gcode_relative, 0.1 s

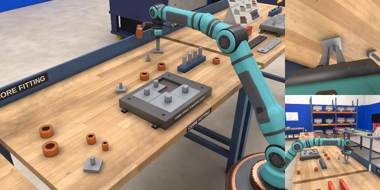R 971 -181 897, 0 0 -100, -65 76 0, 20. Camera -150 1231 1619, 57 -64 -51, -75 -66 -2

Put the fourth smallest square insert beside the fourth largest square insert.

G91 G1 X-4.7 Y5.6 Z8.8 A0.0 B0.0 C-0.8 S1.1
